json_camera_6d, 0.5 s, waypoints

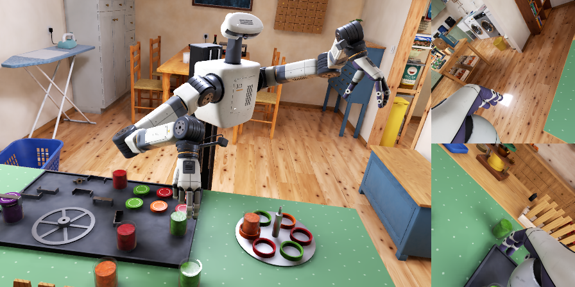R -70 181 928, -8 91 41, 9 42 -90, 68, tips 15 5 125, 24 88 125, 6 88 125, -10 40 66, -22 39 59. L 496 -148 1077, -9 91 41, -75 -33 57, 96, tips 15 12 123, 21 -106 124, 4 -106 125, -13 -107 122, -28 -104 102. Base. Camera 684, 9 -91 -42
{"right": {"position": [-0.070, 0.181, 0.928], "rotation": [0.993, 0.036, 0.117, 0.091, 0.420, -0.903], "gripper": 0.068, "thumb": [0.015, 0.005, 0.125], "index": [0.024, 0.088, 0.125], "middle": [0.006, 0.088, 0.125], "ring": [-0.010, 0.040, 0.066], "little": [-0.022, 0.039, 0.059]}, "left": {"position": [0.496, -0.148, 1.077], "rotation": [-0.654, 0.261, -0.710, -0.751, -0.335, 0.569], "gripper": 0.096, "thumb": [0.015, 0.012, 0.123], "index": [0.021, -0.106, 0.124], "middle": [0.004, -0.106, 0.125], "ring": [-0.013, -0.107, 0.122], "little": [-0.028, -0.104, 0.102]}, "base": [0.000, 0.000, 0.000]}

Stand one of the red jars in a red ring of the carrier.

{"right": {"position": [-0.249, 0.198, 0.884], "rotation": [0.993, 0.042, 0.113, 0.085, 0.425, -0.901], "gripper": 0.068, "thumb": [0.016, 0.005, 0.124], "index": [0.024, 0.088, 0.125], "middle": [0.006, 0.087, 0.125], "ring": [-0.010, 0.040, 0.066], "little": [-0.021, 0.039, 0.059]}, "left": {"position": [0.496, -0.148, 1.077], "rotation": [-0.654, 0.261, -0.710, -0.751, -0.335, 0.569], "gripper": 0.096, "thumb": [0.015, 0.012, 0.123], "index": [0.021, -0.106, 0.124], "middle": [0.004, -0.106, 0.125], "ring": [-0.013, -0.107, 0.122], "little": [-0.028, -0.104, 0.102]}, "base": [0.000, 0.000, 0.000]}
